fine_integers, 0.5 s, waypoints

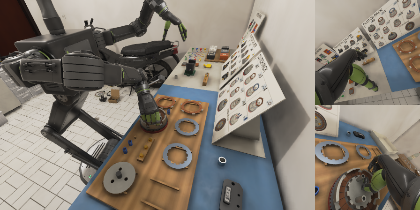R 479 -131 60, 14 -14 -98, 53 -83 19, 16, tips 17 24 106, 18 67 107, 6 43 73, -10 41 63, -21 39 58. L 496 293 317, 0 0 -100, -100 0 0, 96, tips 15 12 123, 21 -106 124, 4 -106 125, -13 -107 122, -28 -104 102. Base. Camera 624 -566 505, -23 77 -60, 97 24 -7
47861,-13070,6000,28424,8311,1356,1615,1696,2388,10584,1753,6692,10720,630,4313,7263,-974,4142,6294,-2131,3944,5760,49553,29269,31678,22200,-22199,-13,9600,1509,1199,12309,2108,-10565,12424,399,-10619,12530,-1253,-10690,12154,-2813,-10437,10222,0,0,0

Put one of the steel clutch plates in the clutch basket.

47829,-13002,7820,28362,8310,1385,1362,1700,2689,10651,1750,6700,10716,631,4335,7321,-972,4022,6522,-2119,3932,5897,49556,29329,31679,22211,-22213,-14,9600,1509,1198,12309,2108,-10565,12424,399,-10619,12530,-1253,-10690,12154,-2813,-10437,10222,-38,-18,4
